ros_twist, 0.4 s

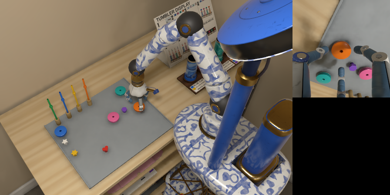R 427 154 913, 0 0 -100, -5 100 0, 68, tips 0 -42 147, 36 21 147, -36 21 147. Base. Camera -294 674 2084, 48 -38 -79, -64 -77 -2

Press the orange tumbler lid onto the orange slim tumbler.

twist: {linear: {x: 0.000, y: 0.001, z: -0.059}, angular: {x: 0.00, y: 0.00, z: 0.00}}
gripper: {position: 0.068}
thumb: {thumb_x: 0.000, thumb_y: 0.000, thumb_z: 0.000}
index: {index_x: 0.000, index_y: 0.000, index_z: 0.000}
middle: {middle_x: 0.000, middle_y: 0.000, middle_z: 0.000}
cmd_vel: {linear: {x: 0.000, y: 0.000}, angular: {z: 0.000}}
